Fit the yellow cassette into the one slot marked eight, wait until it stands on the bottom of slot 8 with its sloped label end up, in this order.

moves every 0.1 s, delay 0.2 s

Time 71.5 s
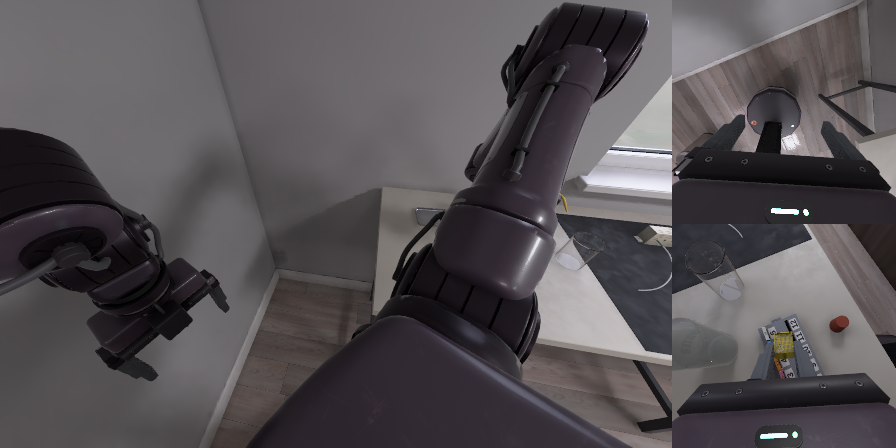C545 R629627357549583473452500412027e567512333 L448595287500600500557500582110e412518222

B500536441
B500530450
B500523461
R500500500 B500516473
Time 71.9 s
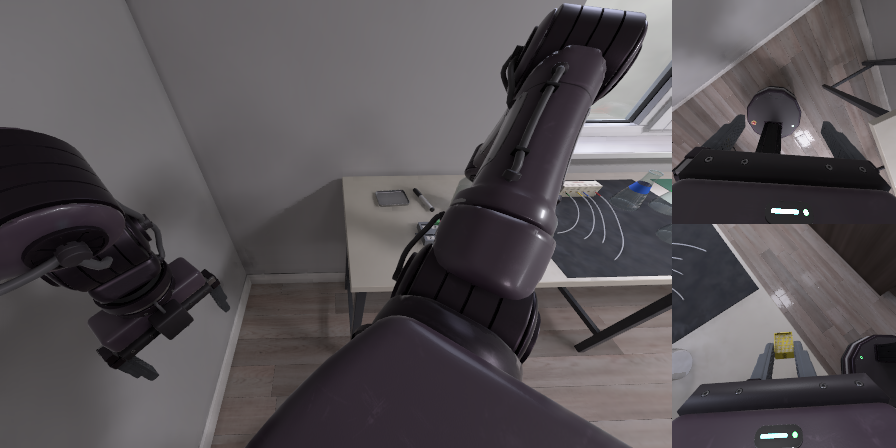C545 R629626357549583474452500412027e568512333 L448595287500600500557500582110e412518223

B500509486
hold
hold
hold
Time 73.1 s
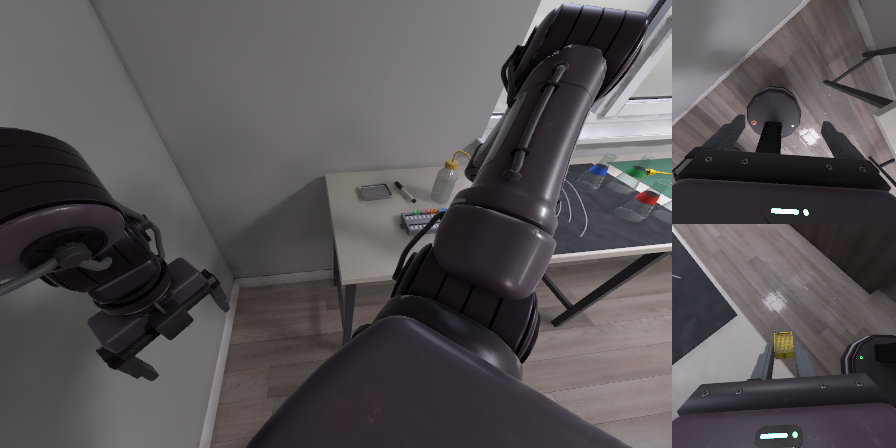C545 R629627357549583473452500412027e569512330 L448595287500600500557500582110e411518223

R479495515503506506500
R471494523504510508500
R465495529506512510500
R464495530507513511500
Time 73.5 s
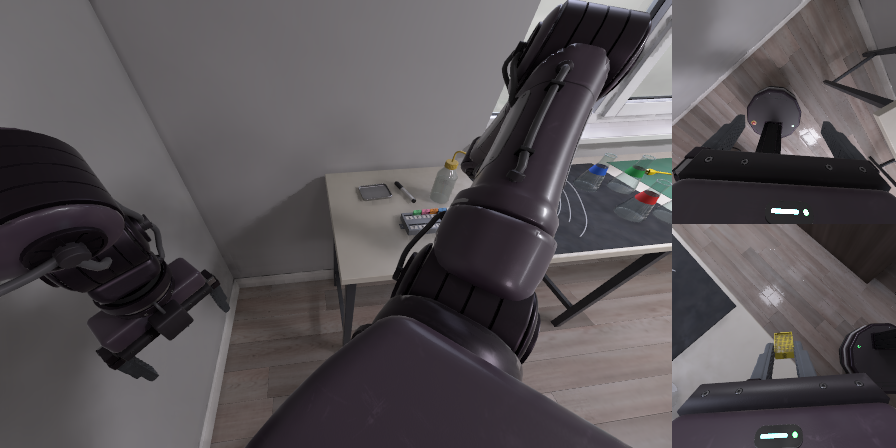C545 R623625362542587473446500416027e569512330 L448595287500600500557500582110e411518223

R465495527508513512500
R467496525509513511500
R469497524509512510500
R471498522509512510500
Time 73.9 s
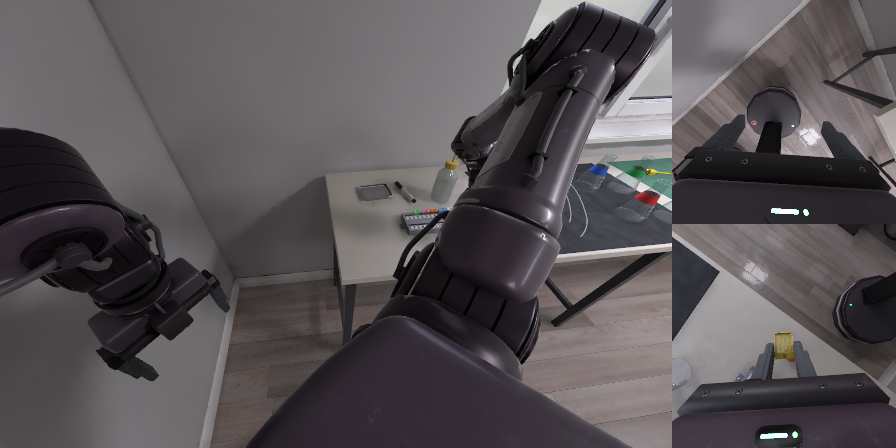C545 R607623375522595477431498428027e571513329 L448595287500600500557500582110e412518223

R473499521510513510500
R475500520510513510500
R477501518510512509500
R479502516511512508500
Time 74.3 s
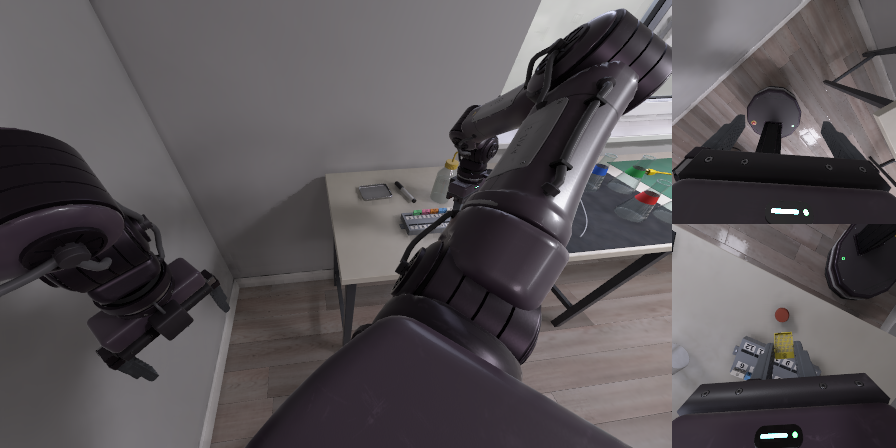C545 R594623386504599488418496442027e576515326 L448595287500600500557500582110e411518223

R481503514511512508500
R483503513512512508500
R485504512512512507500
R487505510512512506500e519513484
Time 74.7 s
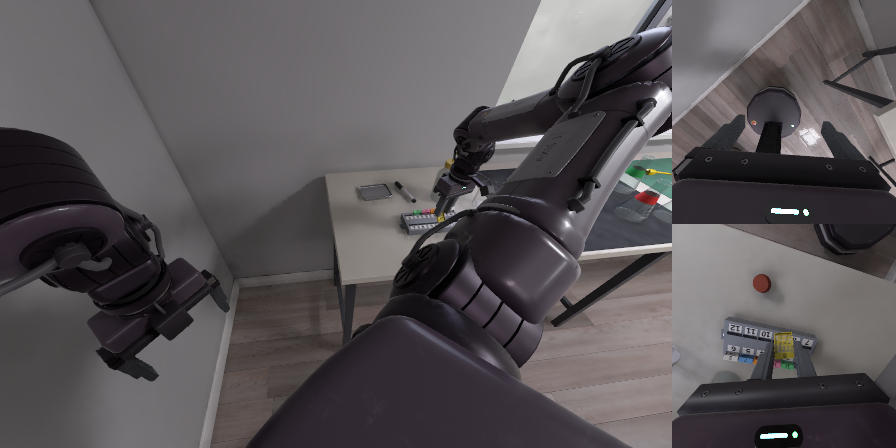C545 R586624392491600503410493456027e583518321 L448595287500600500557500582110e411518223

R489506508513513506500e518513483
R491507506513513506500
R493507504513512505500
R495508503512510503500
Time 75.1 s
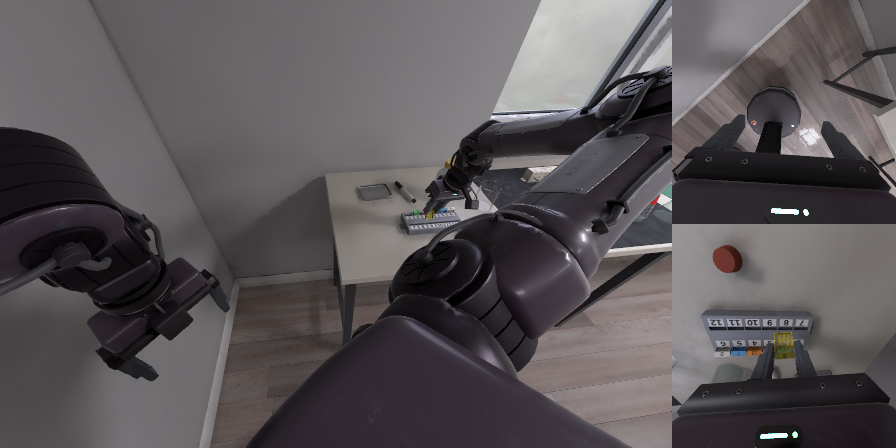C545 R579628398484595526404490475027e591522314 L448595287500600500557500582110e411518223

R497508501511509503500
R498506500509508502500
R500503499506505501500
R501501498
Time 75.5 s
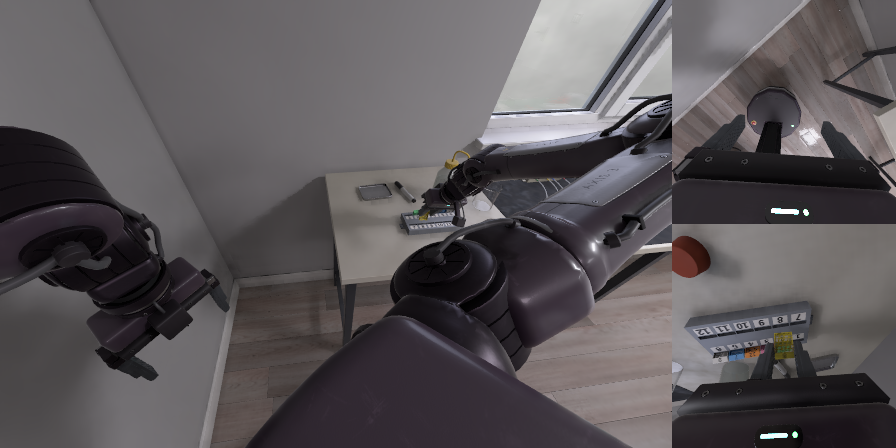C545 R577631400484588545401488488027e596525307 L448595287500600500557500582110e411518223

hold
R500499498500500500500
hold
R500500499
R500505499
R500509499499501500500
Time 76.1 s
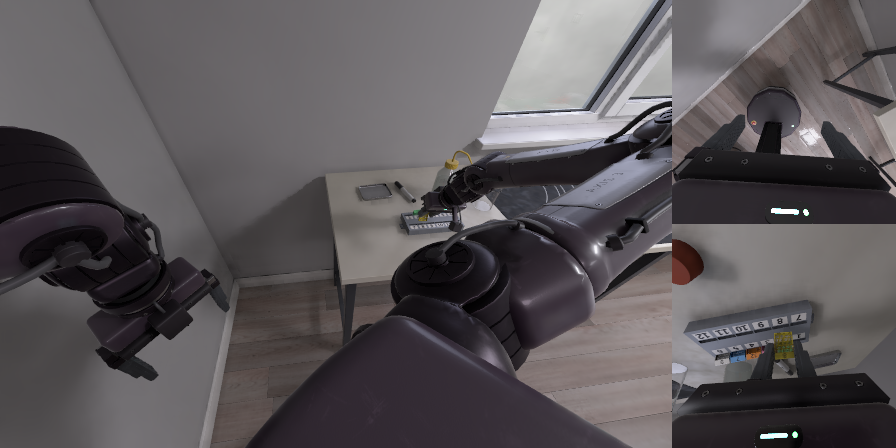C545 R577632400485586548401488491027e597526306 L448595287500600500557500582110e411518223

R500508499
R500504499
R501501499
R502500499501500500500
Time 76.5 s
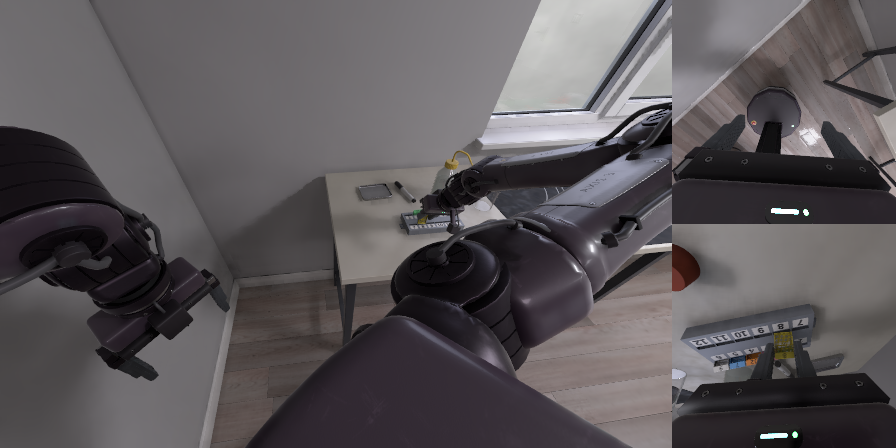C545 R577636400486587547401488492027e597528307 L448595287500600500557500582110e411518223

R502500498507500501500
R501500497513500501500
R500501496516499499500
R500502495516499497500e507510490
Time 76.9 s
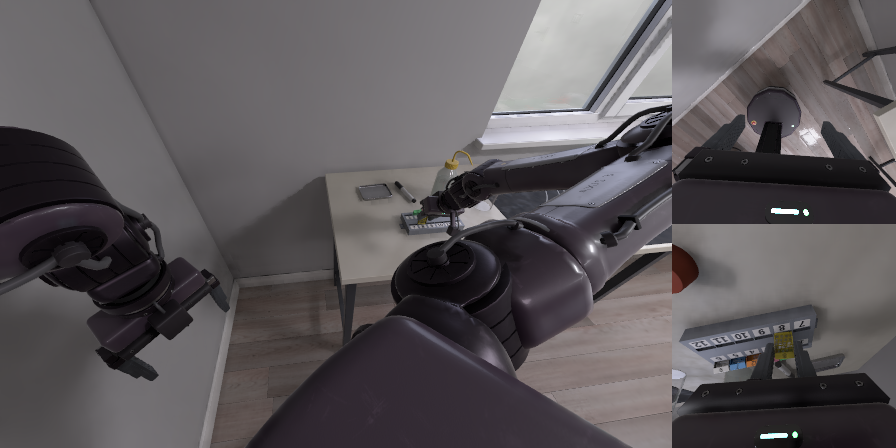C545 R577636400485585551401488491027e598528306 L448595287500600500557500582110e412518223

R499503496511500495500
R499504497506500494500
R499505498502500495500
R499505498500500497500
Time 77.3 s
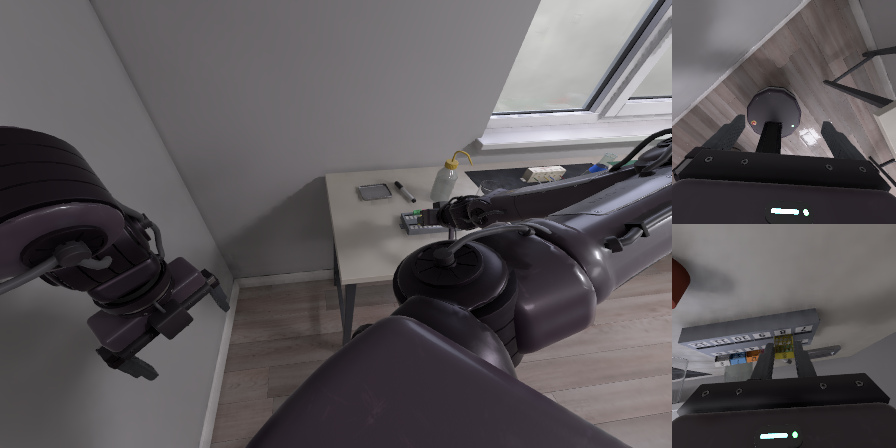C545 R577638399488572568401494489027e600531302 L448595287500600500557500582110e411518223

R500503498500500498500
R500502498
hold
hold
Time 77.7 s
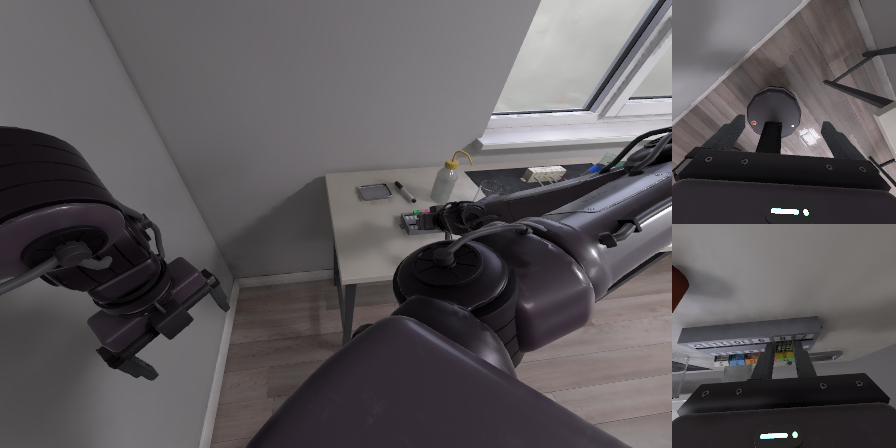C545 R577640399492571569401500488027e600532304 L448595287500600500557500582110e412518223

hold
R501499498500500500515
hold
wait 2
R500499499
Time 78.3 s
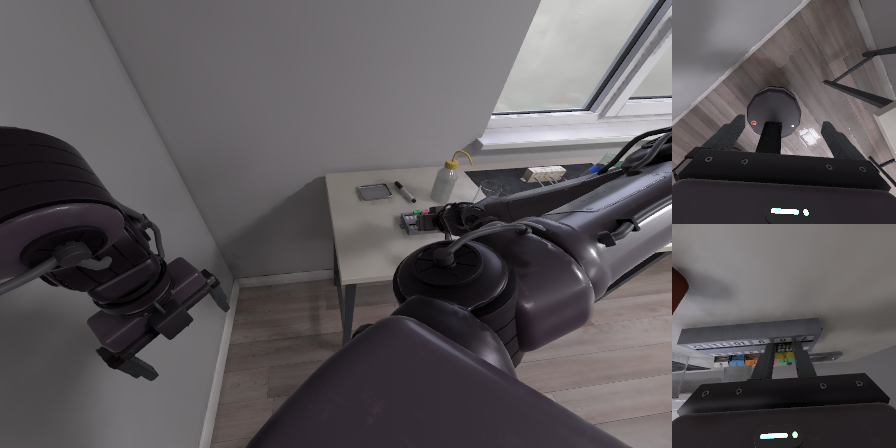C545 R577640399492571570401500488027e600532304 L448595287500600500557500582110e411518223

hold
R500495499
R500489498
R501480496
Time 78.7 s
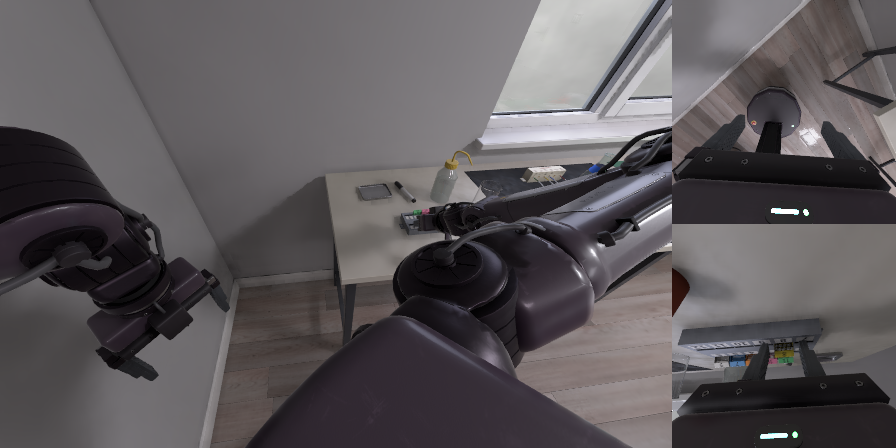C545 R577641399492572569401500488042e600532304 L448595287500600500557500582110e411518223

R500471493
R501466487e502483476
R502464482e501481471
R503468481
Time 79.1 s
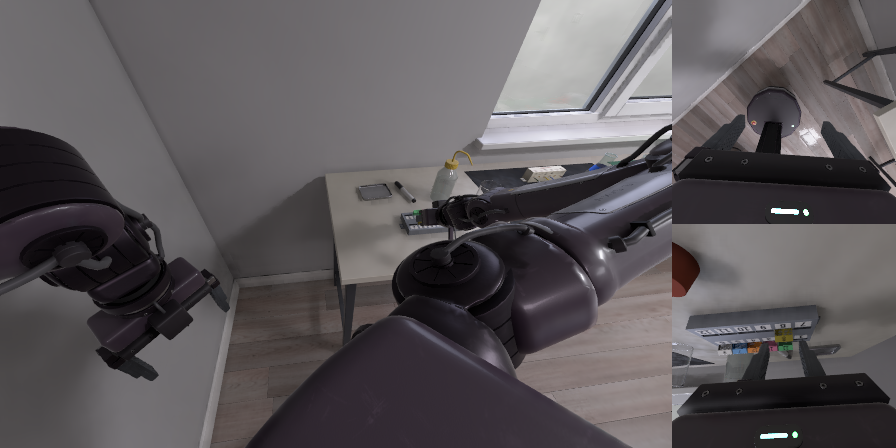C545 R577632397492571570401500488042e600527299 L448595287500600500557500582110e411518223

R503477482
R501485488e495487490
Re496491500
hold
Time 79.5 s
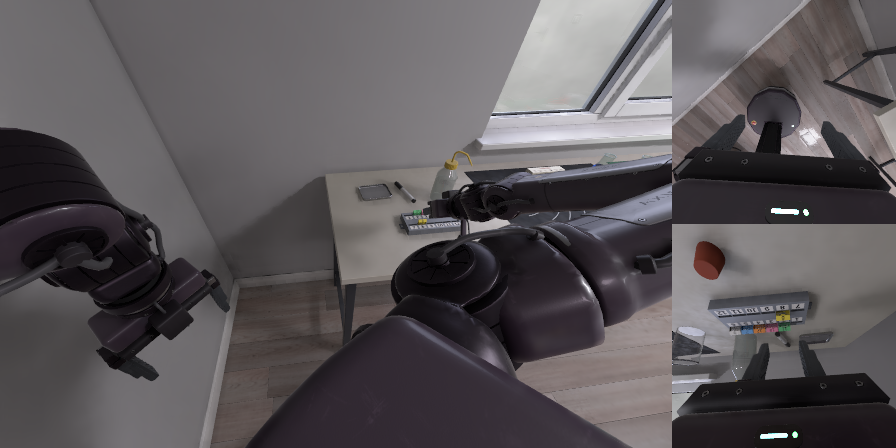C545 R578619390492571570401500488042e599519287 L448595287500600500557500582110e411518224

hold
hold
hold
hold
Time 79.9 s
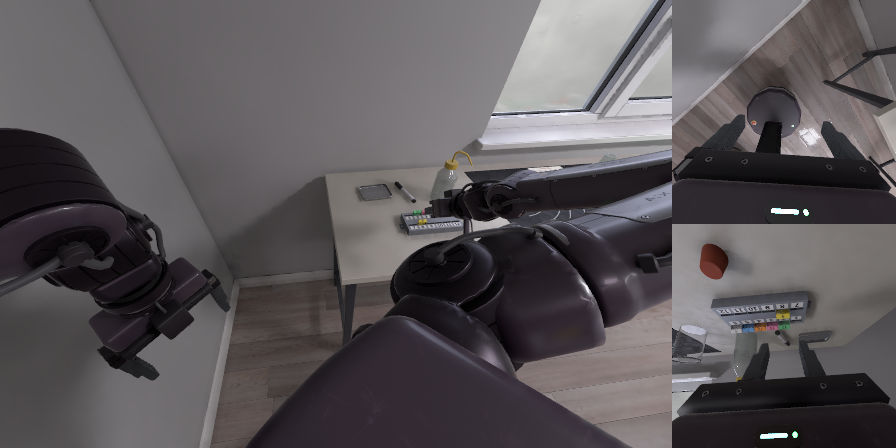C545 R578618389492572569401500488042e598516286 L448595287500600500557500582110e412518223

hold
hold
hold
hold
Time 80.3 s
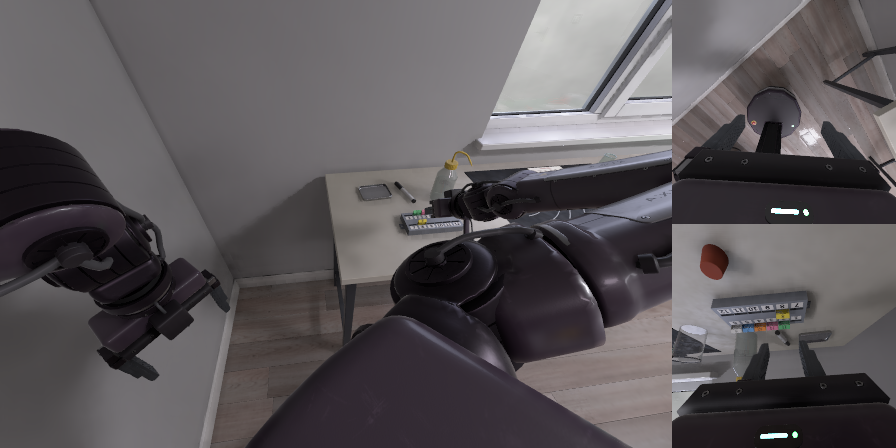C545 R578618389492571569401500488042e598516287 L448595287500600500557500582110e411518223

hold
hold
hold
hold
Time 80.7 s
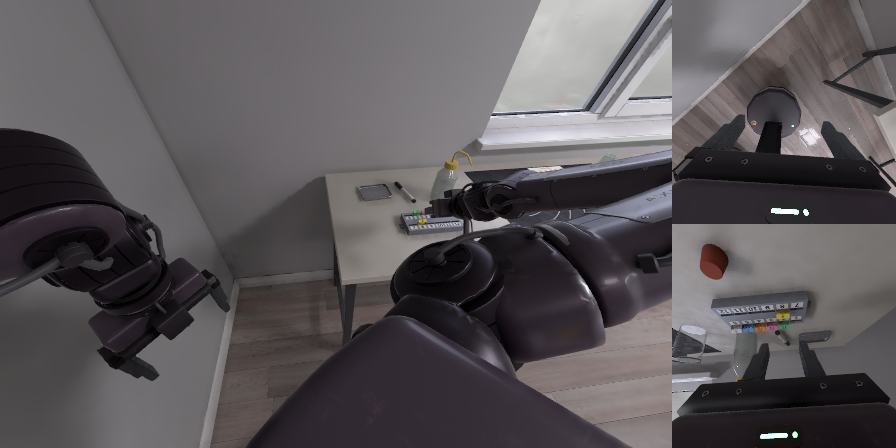C545 R578618389492572569401500488042e598516287 L448595287500600500557500582110e411518223

hold
hold
hold
hold
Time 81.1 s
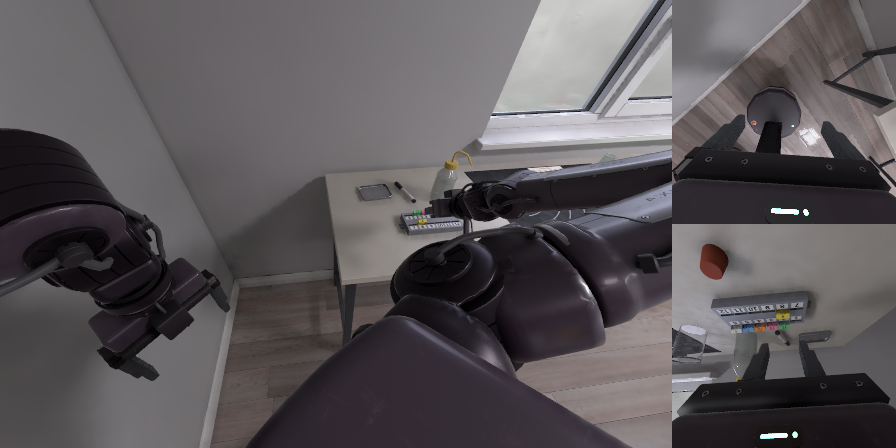C545 R578618389492572569401500488042e598516287 L448595287500600500557500582110e411518223

done
